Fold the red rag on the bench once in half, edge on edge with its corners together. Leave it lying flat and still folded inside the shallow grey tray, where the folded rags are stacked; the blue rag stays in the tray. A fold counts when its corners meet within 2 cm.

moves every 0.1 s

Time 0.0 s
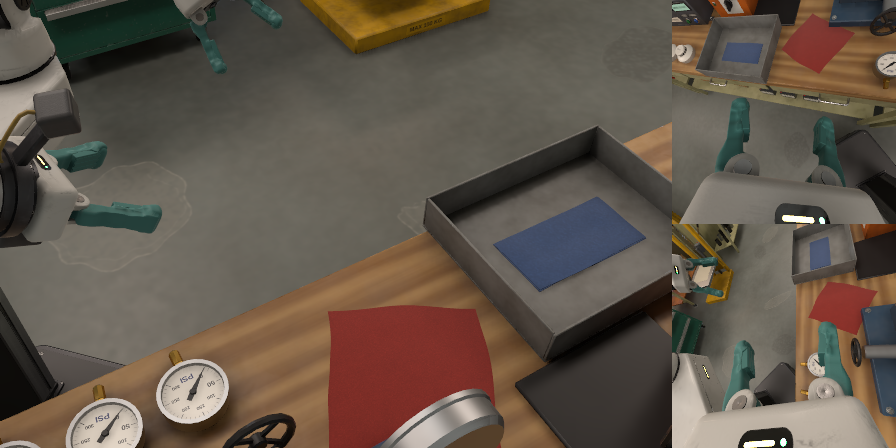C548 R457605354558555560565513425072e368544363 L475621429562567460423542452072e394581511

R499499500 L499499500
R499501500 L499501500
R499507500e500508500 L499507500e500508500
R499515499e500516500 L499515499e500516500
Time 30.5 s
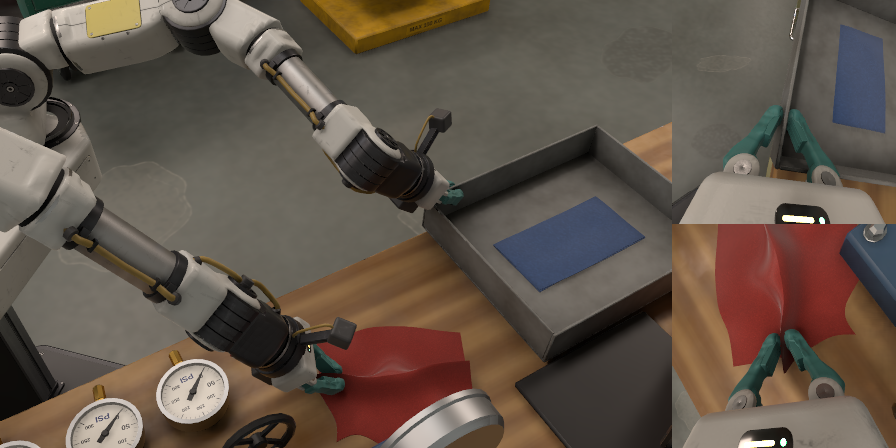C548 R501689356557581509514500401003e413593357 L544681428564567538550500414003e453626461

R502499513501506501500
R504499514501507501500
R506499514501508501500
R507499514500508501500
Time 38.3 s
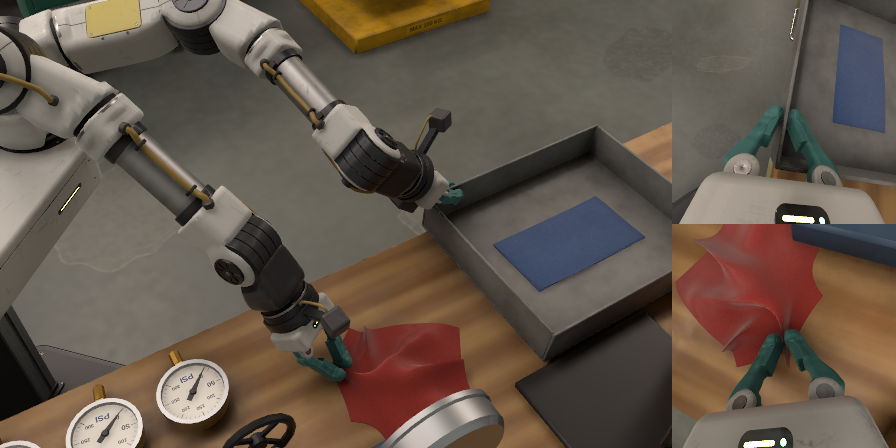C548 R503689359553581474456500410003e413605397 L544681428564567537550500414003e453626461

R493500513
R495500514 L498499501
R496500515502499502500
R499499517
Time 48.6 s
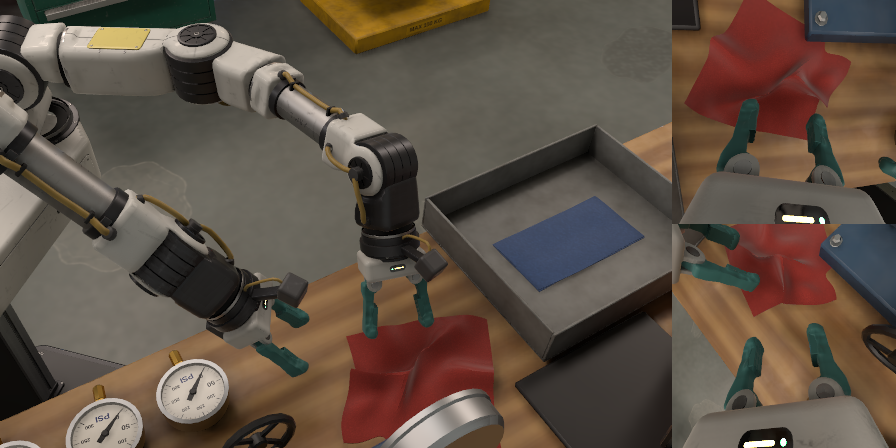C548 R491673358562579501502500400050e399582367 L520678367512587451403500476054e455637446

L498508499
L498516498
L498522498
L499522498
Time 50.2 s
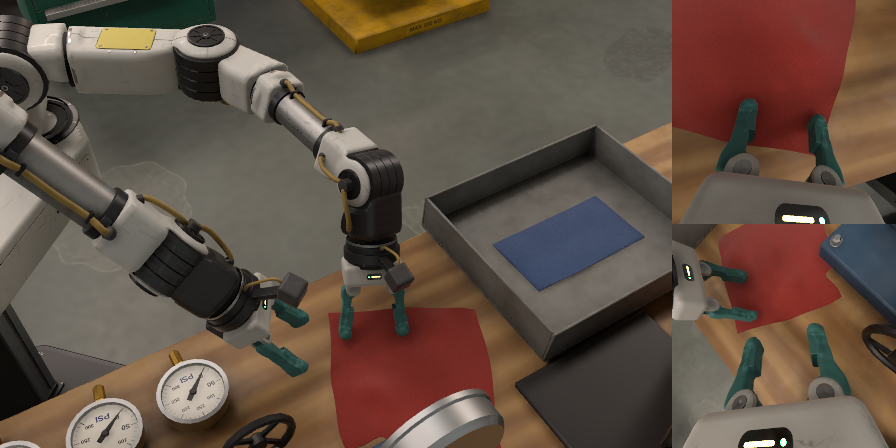C548 R491673358562579501502500400050e399582367 L513690373504586450400500492057e455643455

hold
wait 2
L498501500500500500490
L498501500500500500490
L499502500500500500490
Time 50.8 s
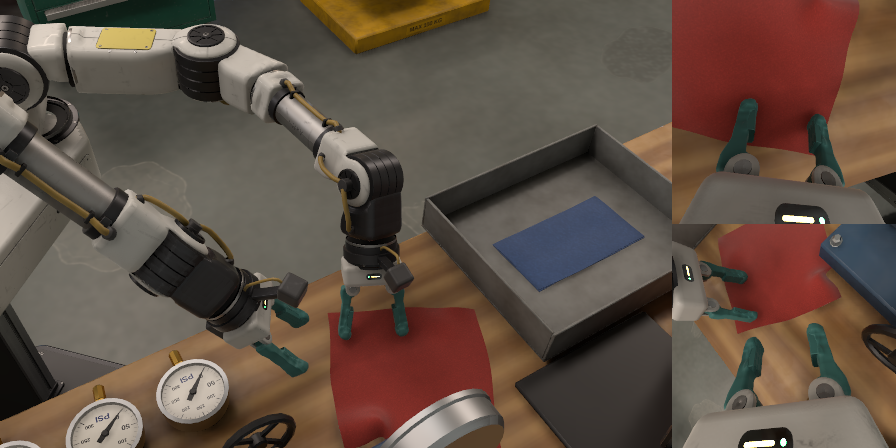C548 R491673358562579501502500400050e399582367 L513690373504586450400500492057e455643455

hold
L499502500501500500490
L499502500500500500490
L499502500500500500490
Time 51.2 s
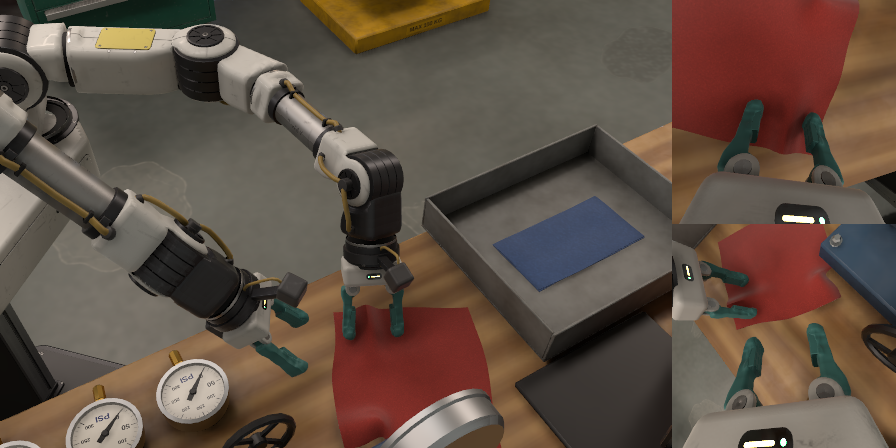C548 R491673358562579501502500400050e399582367 L513689373504586449400500492039e455643455

L499502500500500500490
L499502500501500500490
L499502500501500500490
L499502500501500500490
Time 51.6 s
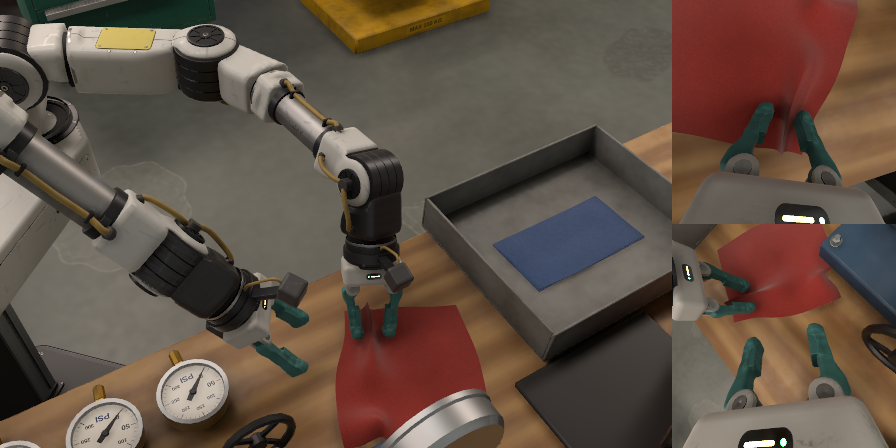C548 R491673358562579501502500400050e399582367 L513690373504586450400500493020e455643455

L499502500501500500490
L499502501500500500491
L499501501500500500495
hold
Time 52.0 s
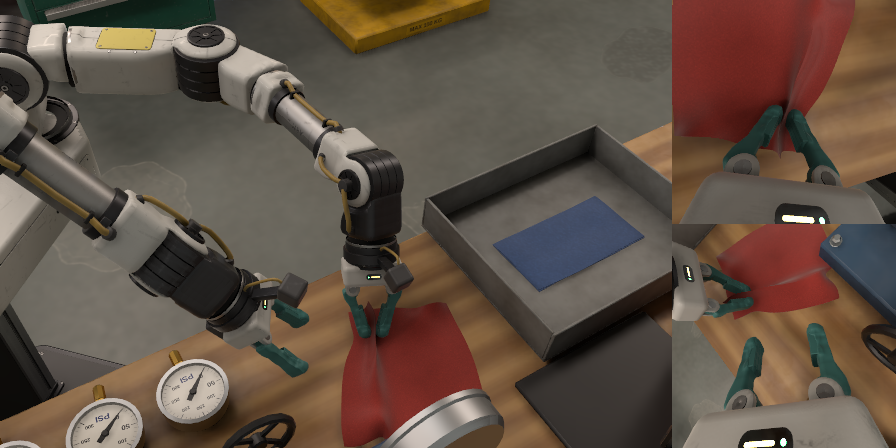C548 R491673358562579501502500400050e399582367 L513690373504586450400500493003e455643455

L499501500
hold
L499502500
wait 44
L501501502
L503500503500501500500
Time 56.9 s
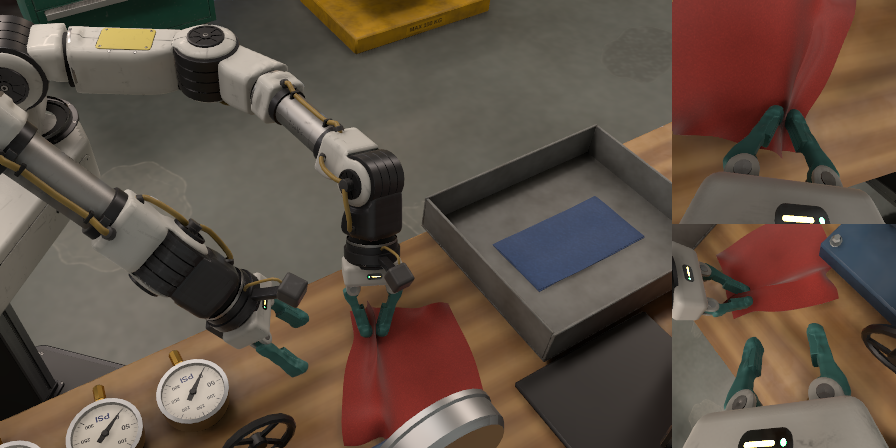C548 R491673358562579501502500400050e399582367 L513690373504586450400500493003e455643455

L504499504500502500500
L504498504
L504498504501501500500
L503498504
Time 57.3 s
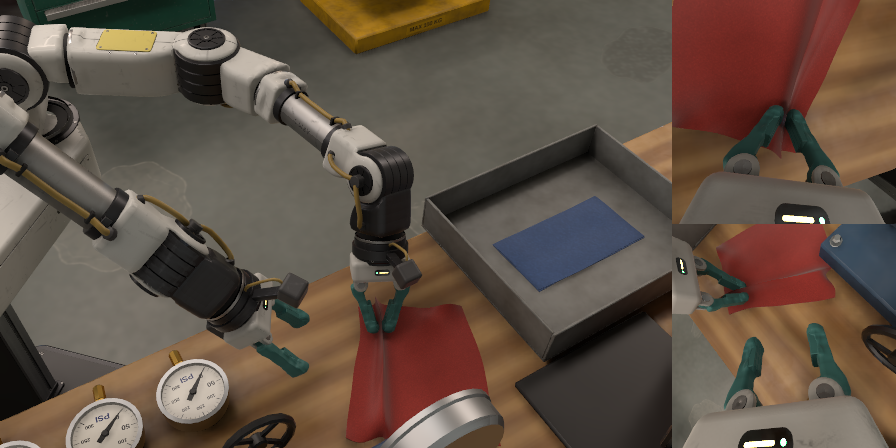C548 R491674358562579501502500400050e399582367 L515690374502587450400500495003e456643454

L503498504500501500500
L504498504
L503499504500501500500
L500499503
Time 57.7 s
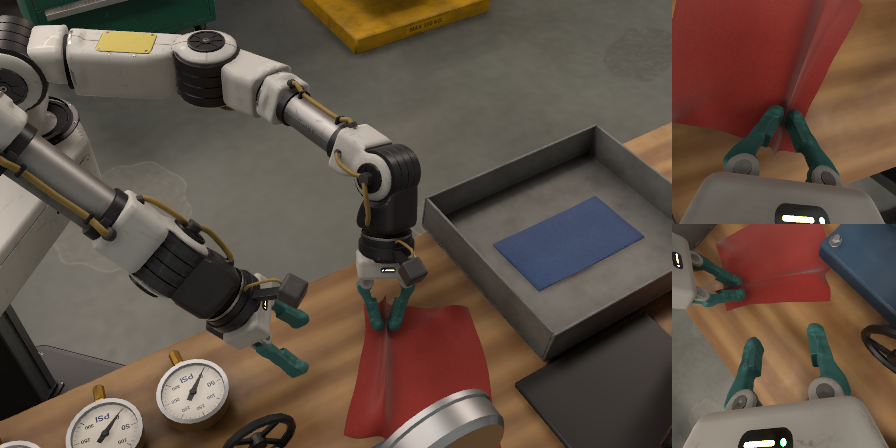C548 R491674358562579501502500400050e399582367 L517690375501587450400499496003e456643452

hold
hold
L499500498
L500502495500500499509
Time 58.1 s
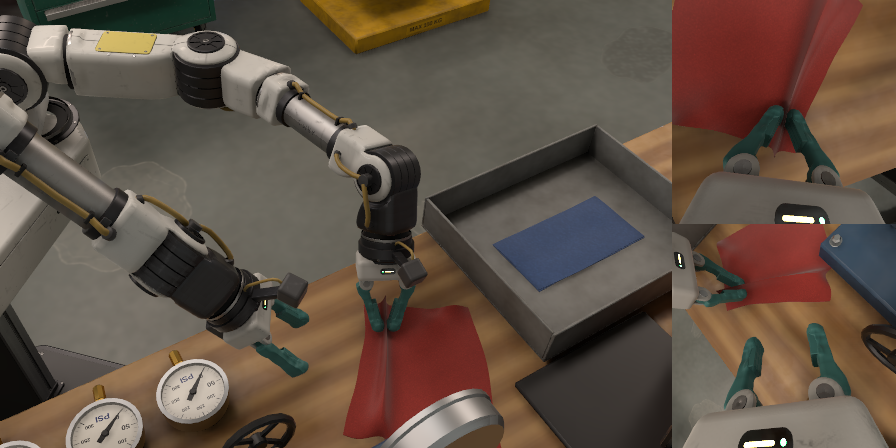C548 R491673358562579501502500400050e399582367 L517690375501587450400500496003e456643452

L499501496
hold
L499501499
R499500500
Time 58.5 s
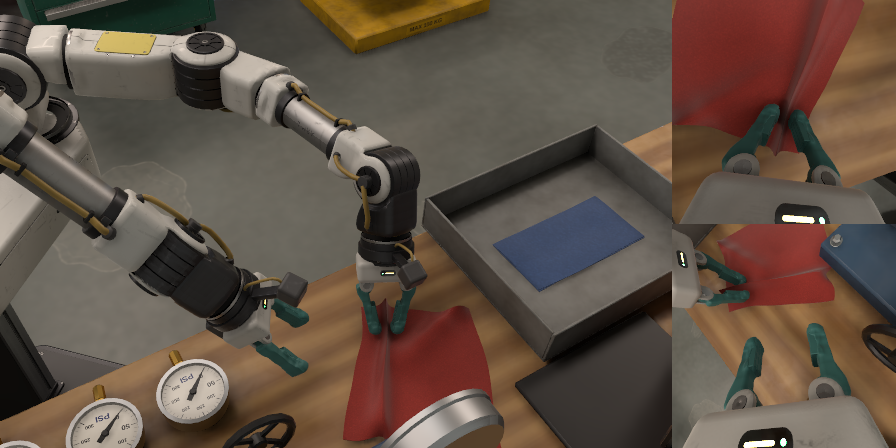C548 R491673358562579501502500400050e399582367 L517690374502587450400500497011e456643451

L499502499500500500494
L499502499500500500494
L499502499500500500494
hold
hold
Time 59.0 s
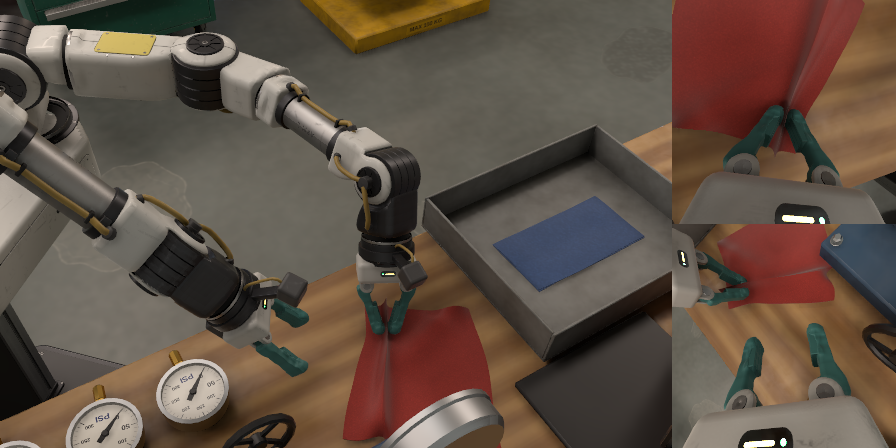C548 R491674358562579501502500400050e399582367 L517690374502587450400500497003e456643451

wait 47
L499499500
hold
hold
hold
hold
hold
hold
hold
L499499500500500500509
hold
hold
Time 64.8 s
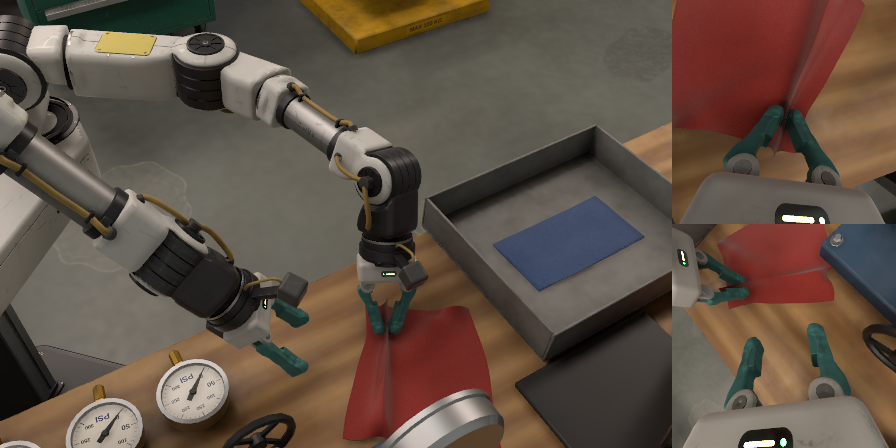C548 R491674358562579501502500400050e399582367 L517690374502587450400500497003e456643451

hold
hold
hold
L499500500500500500494
L498501500499500500494
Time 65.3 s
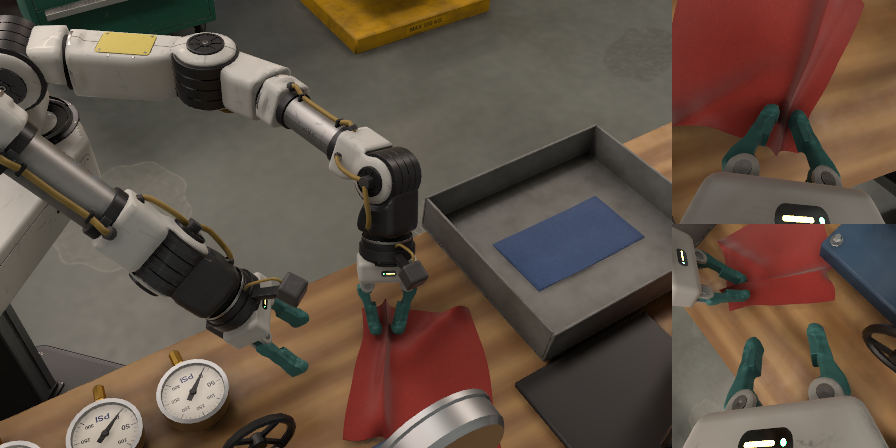C548 R491674358562579501502500400050e399582367 L517690374502587450400500497011e456643451

L498501500499500500494
L498502500500500500500
L499501500501500500500
hold
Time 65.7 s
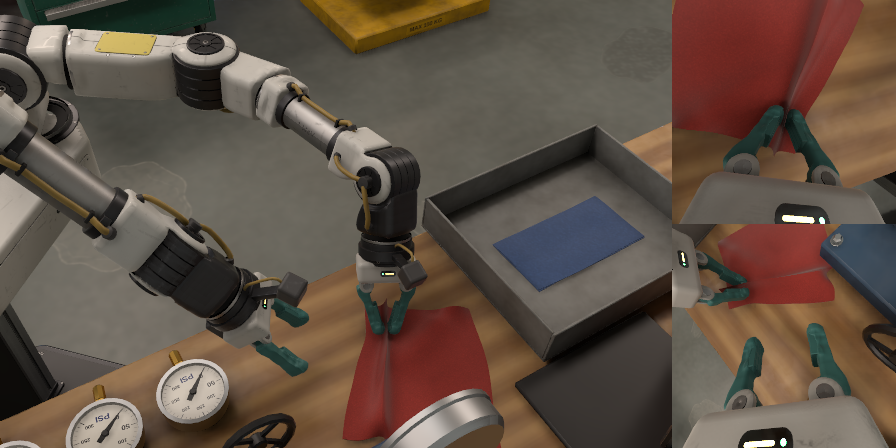C548 R491674358562579501502500400050e399582367 L517690374502586450400500496003e456643451

hold
hold
hold
L499501500500495500500
L500500500500490500500
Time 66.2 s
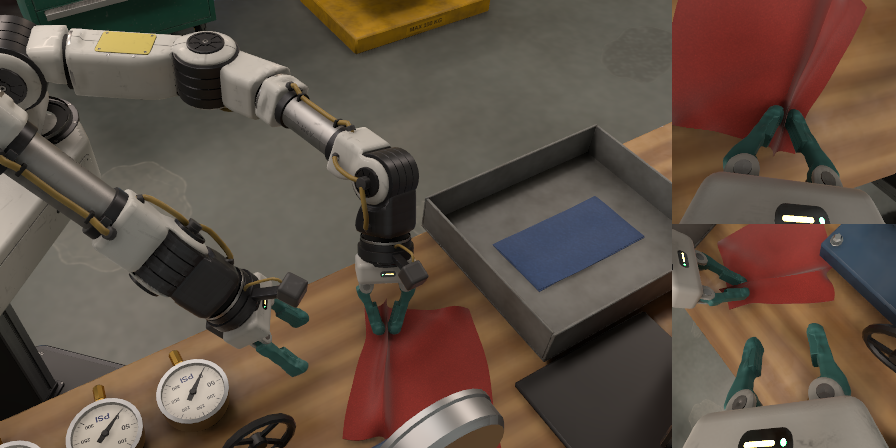C548 R491674358562579501502500400050e399582367 L517690374504586450400500492003e456643451

L500500501500486500500
L500499501500483500500
L500499501500482500500
L500499501500482500500
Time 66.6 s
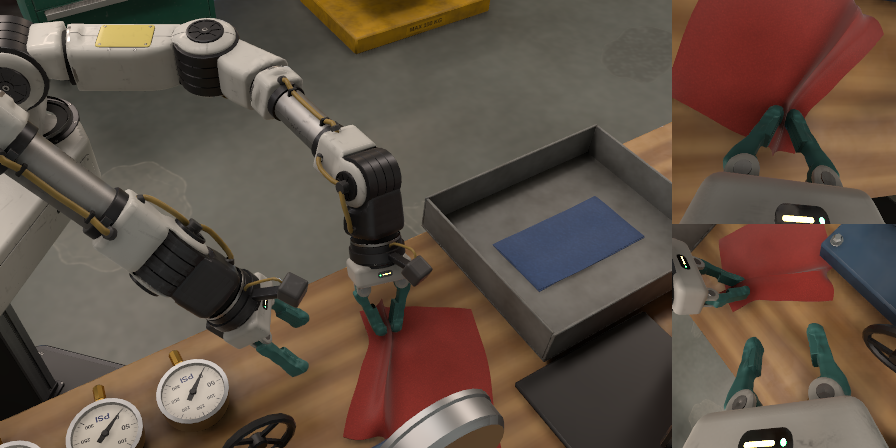C548 R491674358562579501502500400050e399582367 L518690374515586452405500469003e455641456

L500498502501481500500
L500498502500481499500
L500498502500481499500
L500499503500482500500
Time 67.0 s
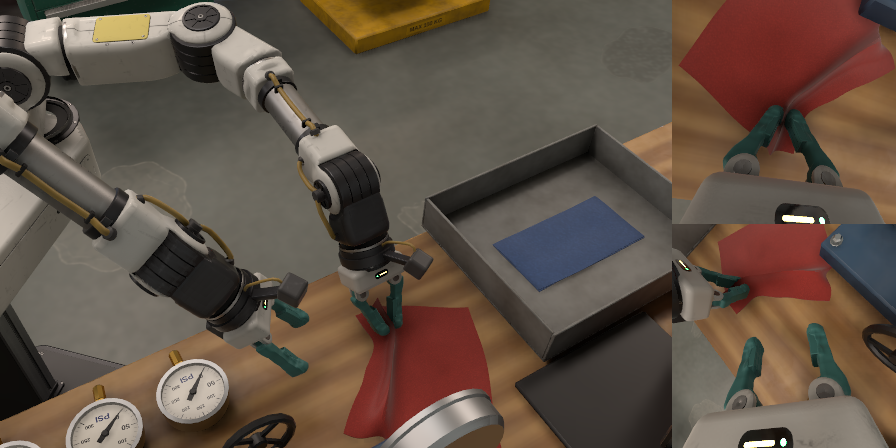C548 R491674358562579501502500400050e399582367 L518690375528586458417500444003e455637458

R499499500 L500499502500482500500
L501499503500482500500
R499499500 L500499503501484500500
L500498504501487500500
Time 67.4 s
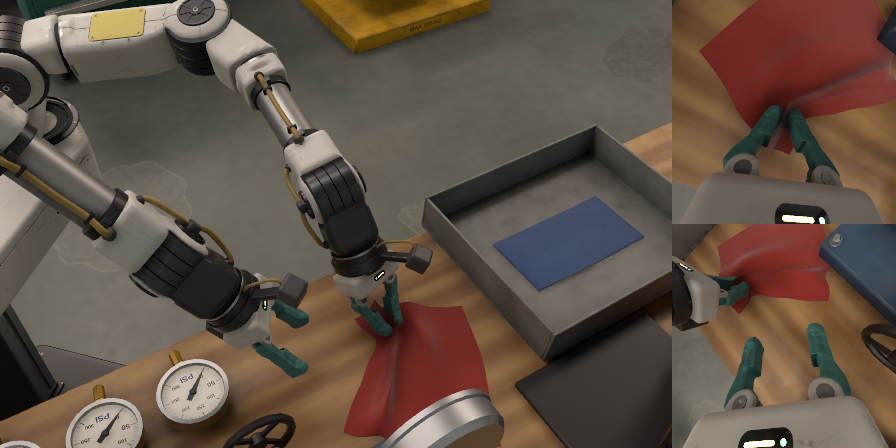C548 R491674358562579501502500400050e399582367 L518690375537587466433500426004e455632457

L499499505
L500499506
L500499507500499500500
L500499507
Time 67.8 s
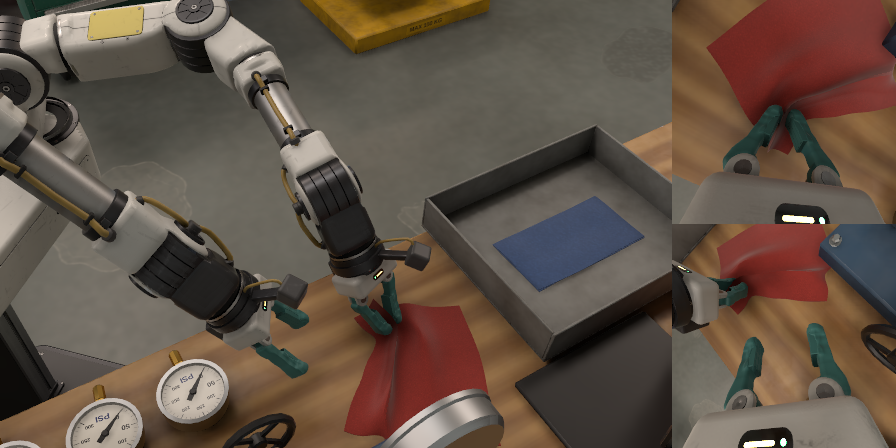C548 R491674358562579501502500400050e399582367 L518690376538586467435500424005e455631457

L500499508501499500490
L500499508
L500499508
hold
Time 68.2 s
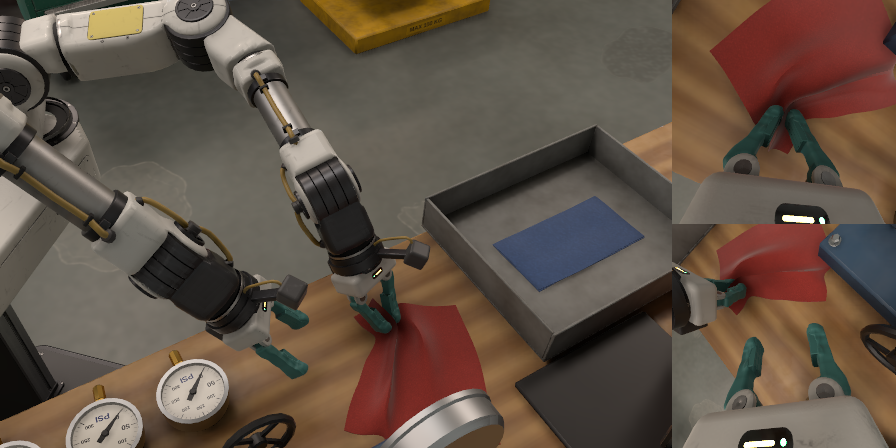C548 R491674358562579501502501400050e399582367 L518690376538586467435500424003e455631458

hold
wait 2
L500499508501507500500
L500499509501514500500
L500499509500518500500
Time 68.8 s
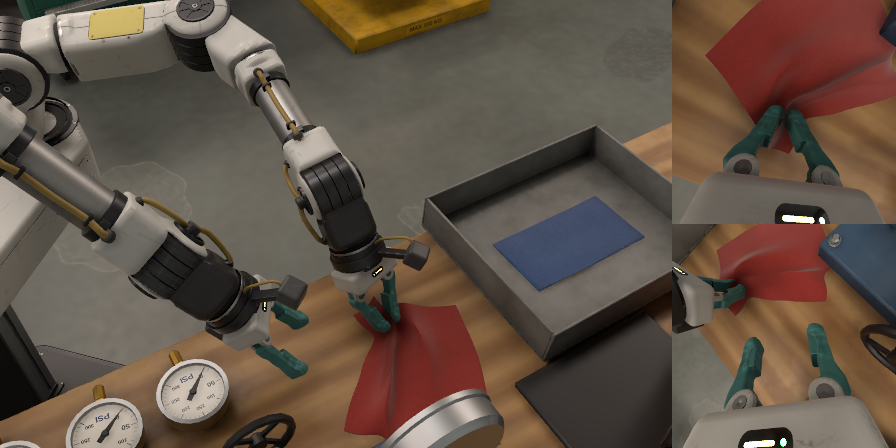C548 R491674358562579501502501400050e399582367 L518690376535586464428500431003e455632460

L500499509500519500500
L500499510501519500500
L499499510501518500500
L499499510501518500500
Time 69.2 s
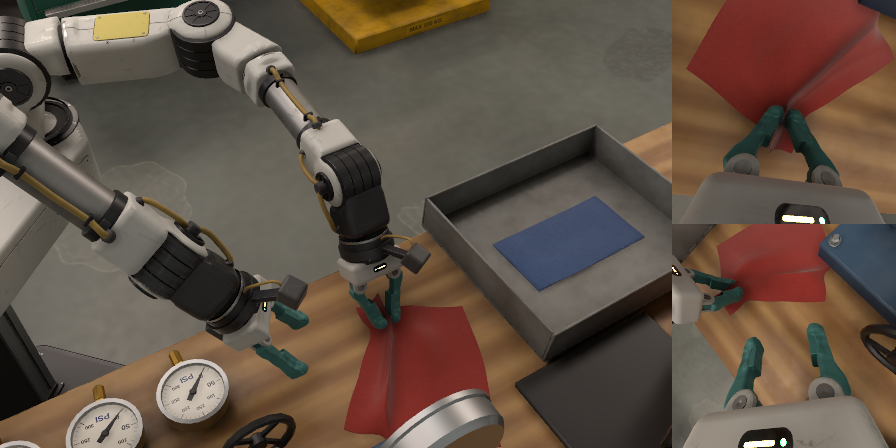C548 R491674358562579501502501400050e399582367 L517690377524586455412500453003e455637461

L499499510501519500500
L500499510501519500500
L500499511501519500500
L499498511501519500500
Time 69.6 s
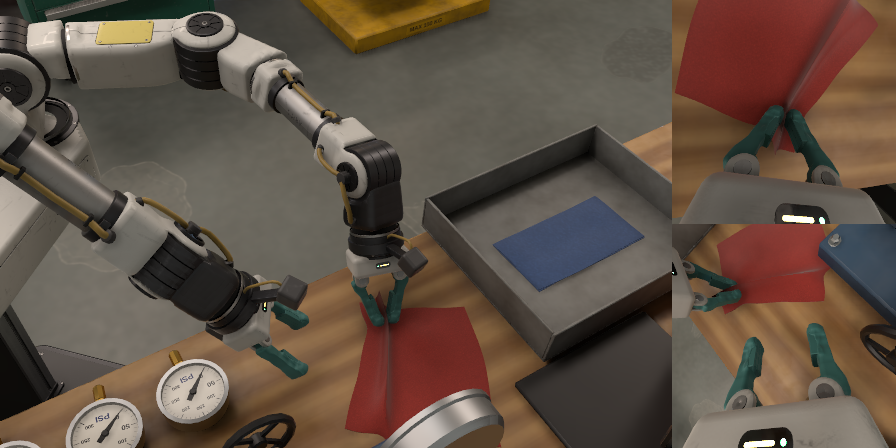C548 R491674358562579501502501400050e399582367 L517690377511586451402500479002e455641459

L499498512501518500500
L499499512501511501500
L500499511
L500498511501501500500
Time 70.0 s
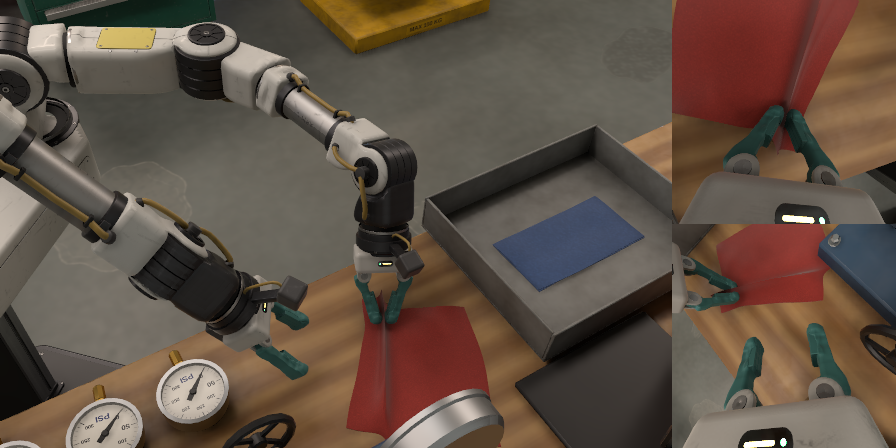C548 R491674358562579501502501400050e399582367 L516690378502586449400500496002e455643457

hold
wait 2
L501499512
L501499514
L501498515
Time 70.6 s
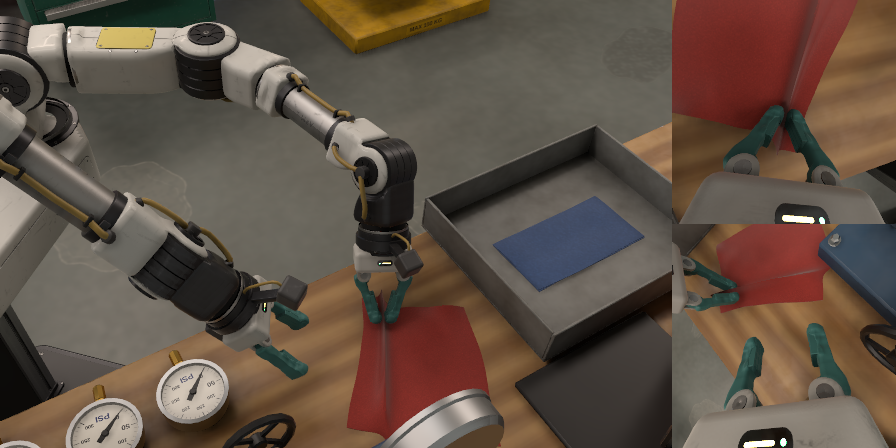C548 R491674358562579501502501400050e399582367 L516690378502586449400500497002e455643457

L501498516
L501498517
L501498517
hold
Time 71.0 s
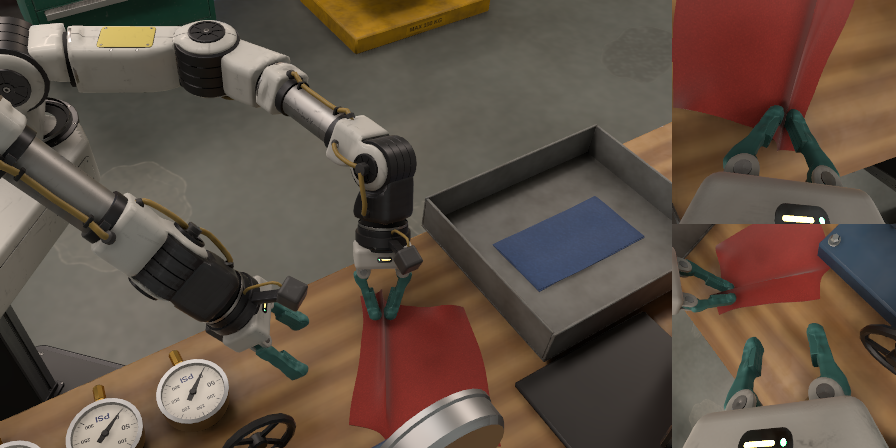C548 R491674357562579501502501400050e399582367 L516690380502586449400500497002e455643459

hold
hold
R502499502502504501500 L501498509
R504499502505508502500 L502498505
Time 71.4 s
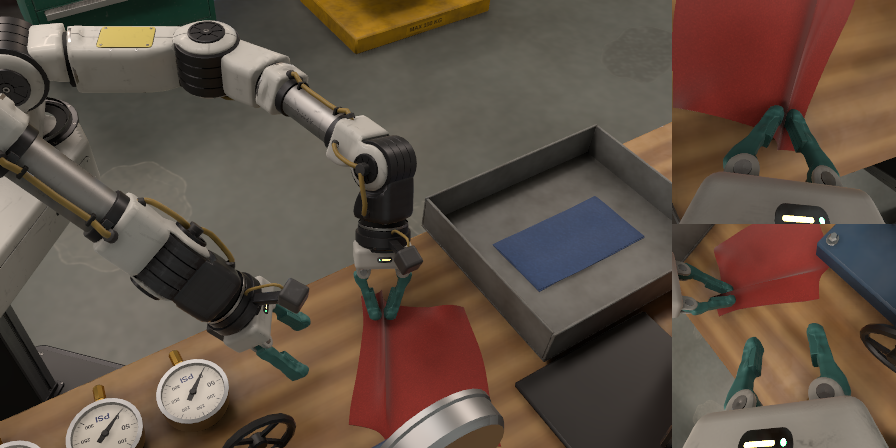C548 R492674357561579501498503400050e400582368 L516690379501586449400500497002e455643458

R507500502507512503500 L502495500
R508500500509514504497 L501491496
R509500499510516505500 L500485496
R509501499510516505500 L500480498
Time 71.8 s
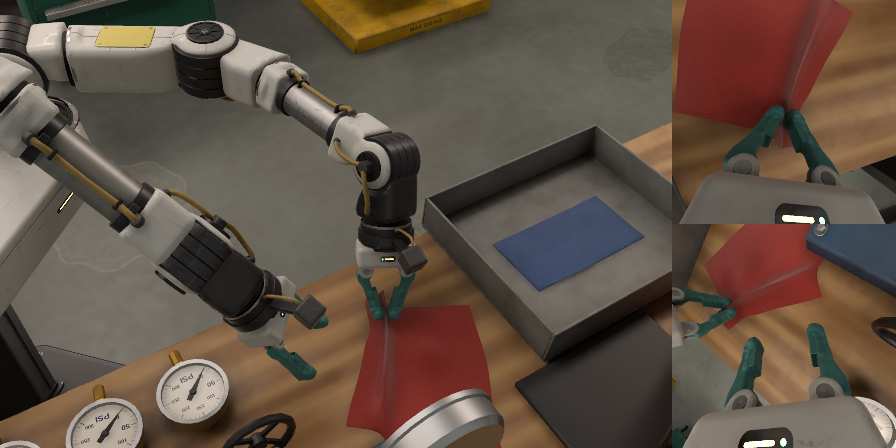C548 R495674358556583500477515404050e403585374 L517686377502587450400500496002e455641455

R509501498510516504500 L499480498
R509501497510516504500 L499484498
R509500498510516504500 L499490499
R509501499510516504500
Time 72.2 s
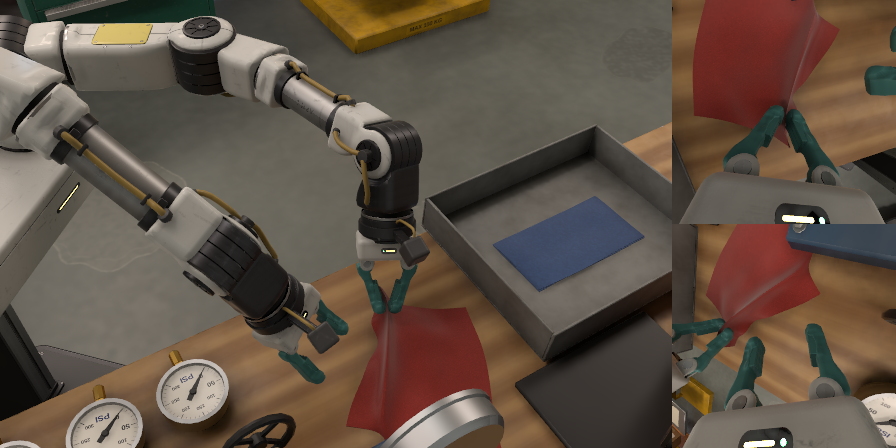C548 R500675356550587500454527415047e408590379 L517681376502587450400500496002e456638453

R509501500510515504500 L500498503
R509501499510515504497 L499499504
R509500499510516504500 L499498503
R508500499510516505500
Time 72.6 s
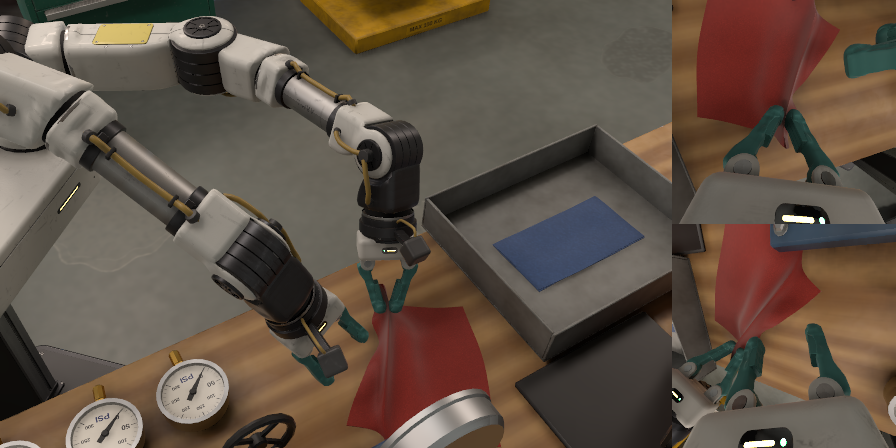C548 R504676356544590502434534433047e413596381 L517681376502587450400500496002e456638453

R508500500510516505500
R509501499510516504500
R509501499510515504500
R508500499510515504500
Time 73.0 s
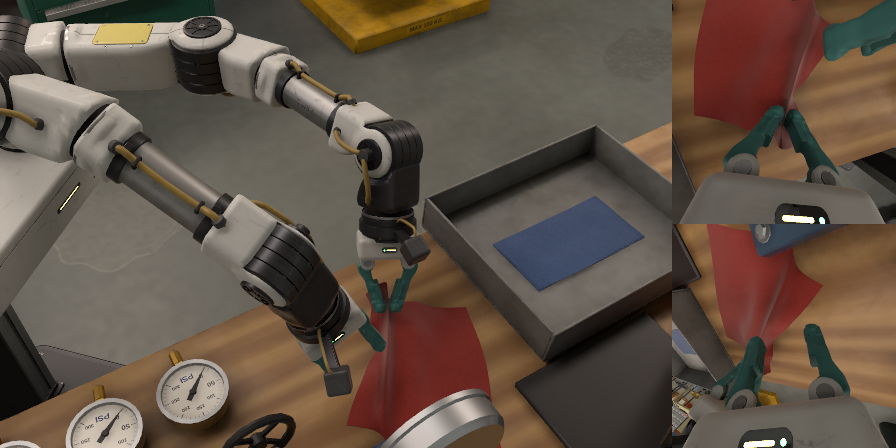C548 R508677355539592506419537455044e418602381 L517681376502587450400500496002e456638453

R508500499510516504500
R509501499510516504497
R509501499510516504500
R508500500510515504500
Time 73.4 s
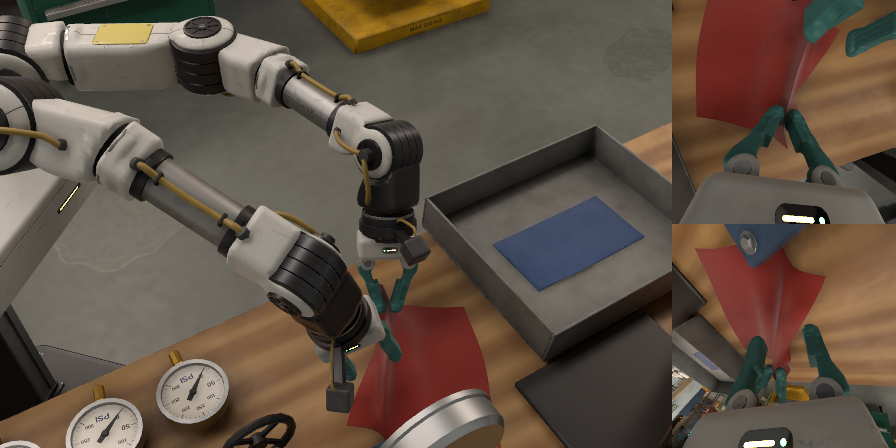C548 R512677355535593511409536481041e422607378 L517681376502587450400500496002e456638453

R507500499509513503500
R505500499507510502500
R502499501504505501500
R500499501
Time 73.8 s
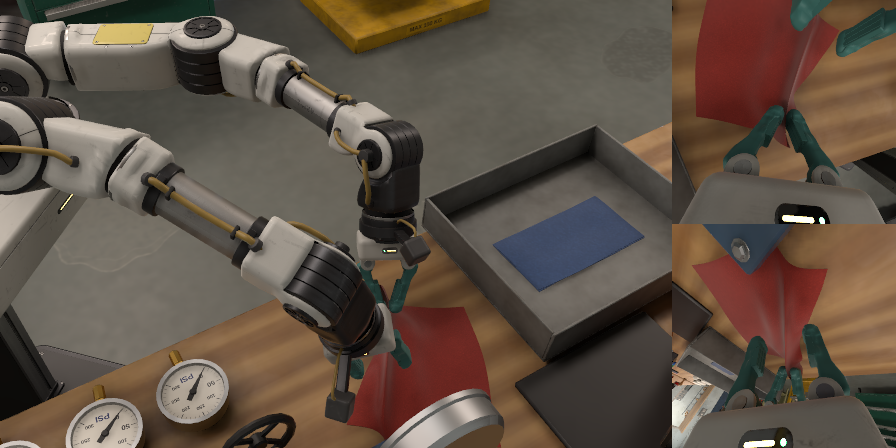C548 R514678355533593515406534495041e425611375 L517681376502587450400500496002e456638453

R499499501500500500500
hold
hold
hold
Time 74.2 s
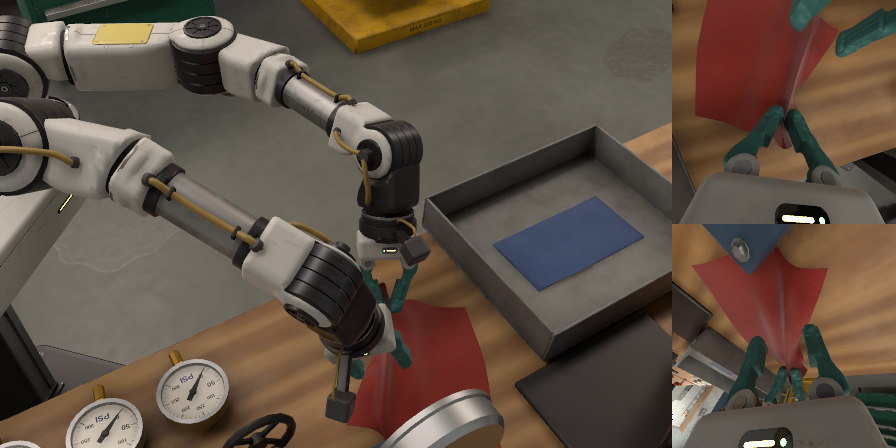C548 R514678355533593515406534495041e425611375 L517681376502587450400500496002e456638453

hold
R498498501
hold
hold
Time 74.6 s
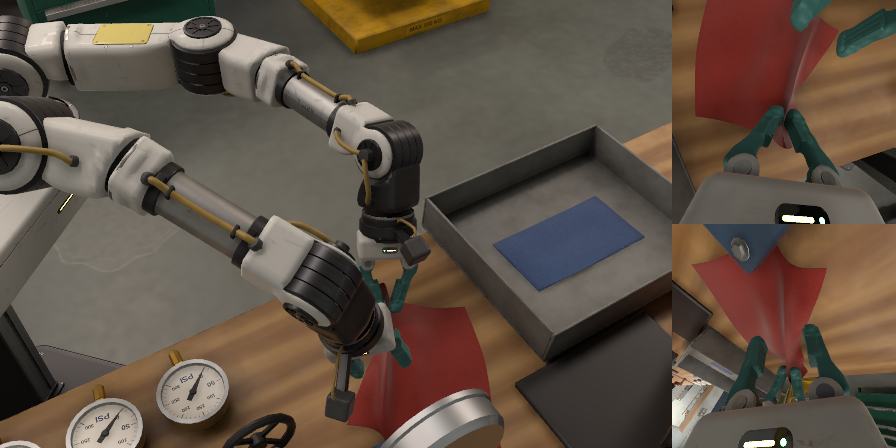C548 R514677355533593515406534495041e425611375 L517681376502587450400500496002e456638453

hold
hold
hold
hold
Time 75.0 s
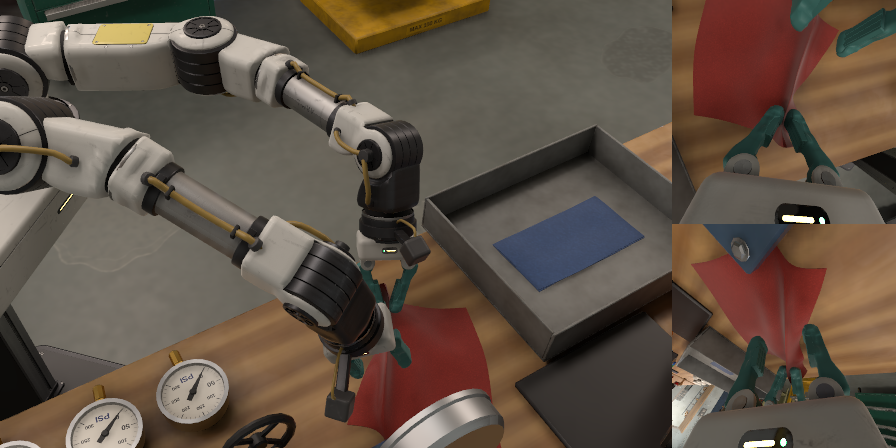C548 R514677355533593515406534495041e425611375 L517681376502587450400500496002e456638453

hold
hold
hold
hold
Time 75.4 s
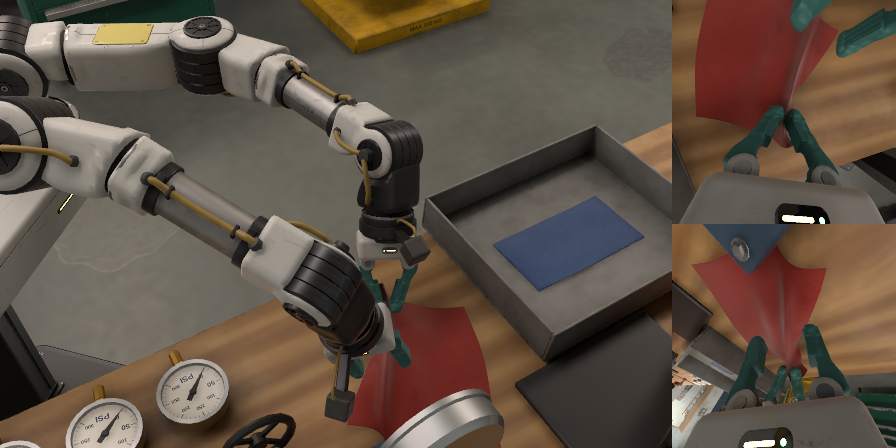C548 R514677355533593515406534495041e425611375 L517681376502587450400500496002e456638453

hold
hold
hold
hold
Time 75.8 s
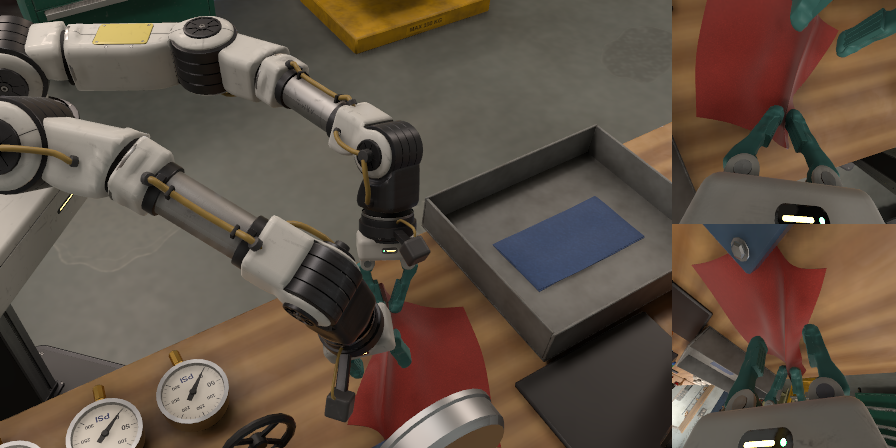C548 R514677355533593515406534495041e425611375 L517681376502587450400500496002e456638453

hold
hold
hold
hold
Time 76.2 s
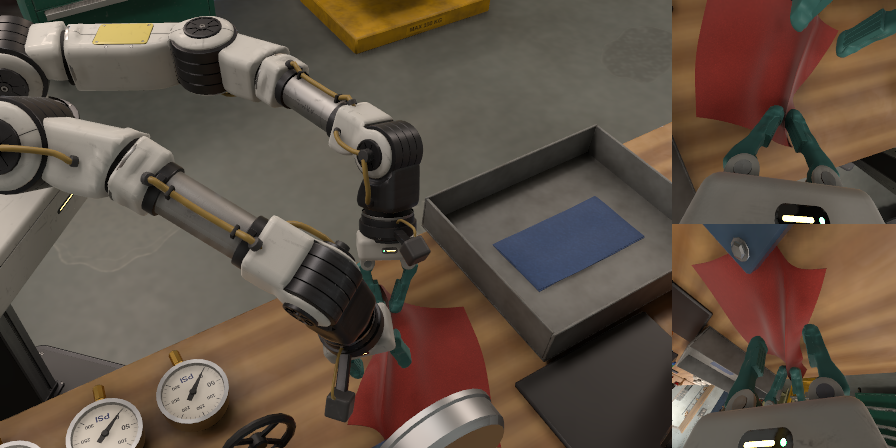C548 R514677355533593515406534495041e425611375 L517681376502587450400500496002e456638453

hold
hold
hold
hold
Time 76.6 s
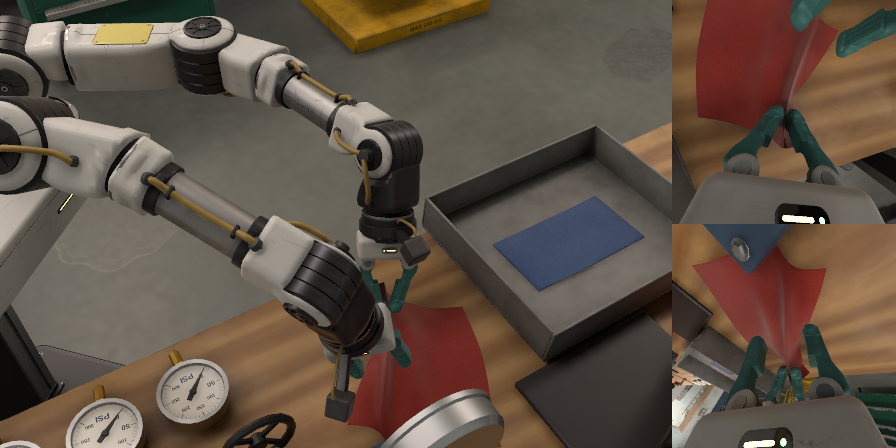C548 R514677355533593515406534495041e425611375 L517681376502587450400500496002e456638453

hold
hold
hold
hold
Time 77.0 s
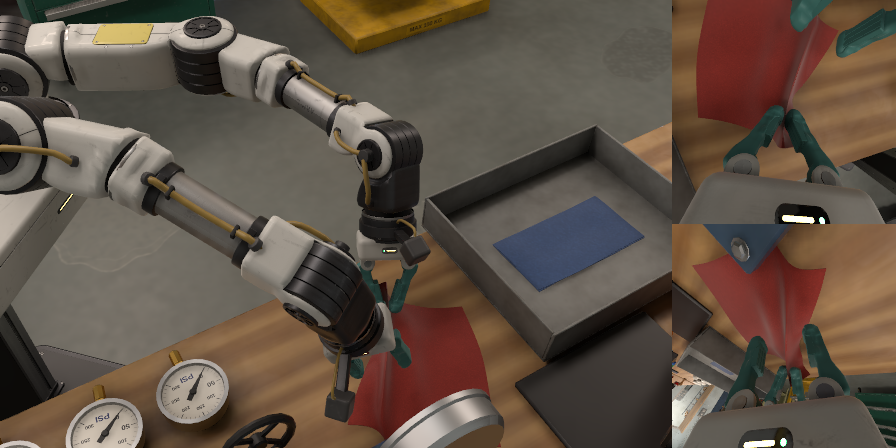C548 R514677355533593515406534495041e425611375 L517681376502587450400500496002e456638453

hold
hold
hold
hold
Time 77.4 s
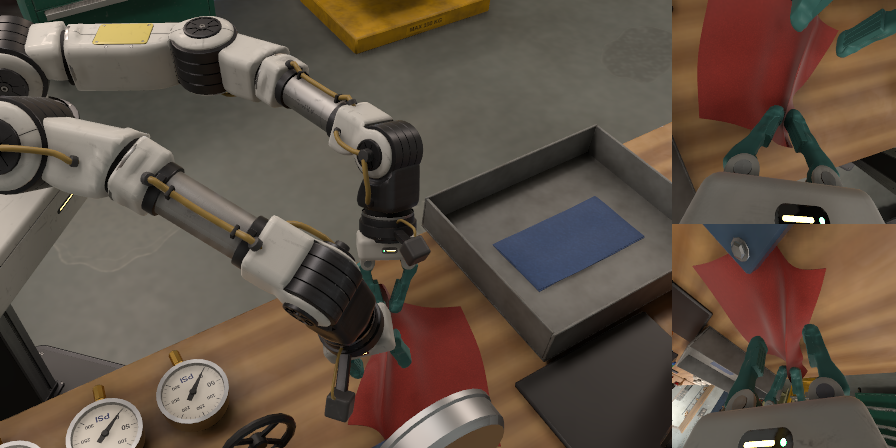C548 R514677355533593515406534495041e425611375 L517681376502587450400500496002e456638453

hold
hold
hold
hold
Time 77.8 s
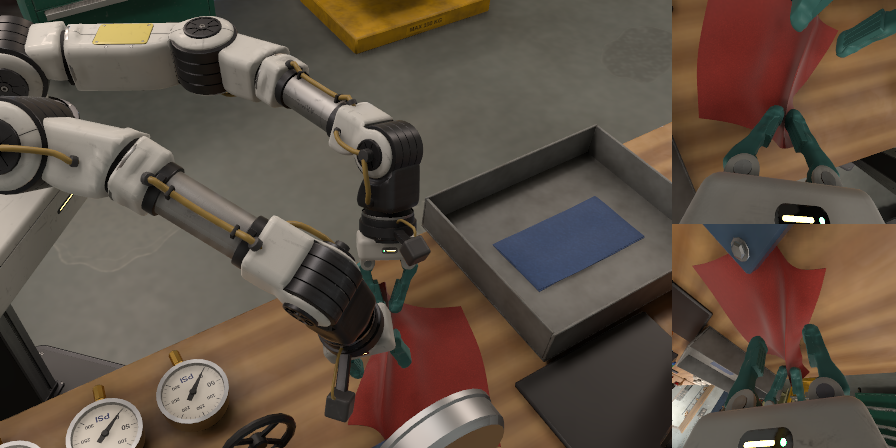C548 R514677355533593515406534495041e425611375 L517681376502587450400500496002e456638453

hold
hold
hold
hold
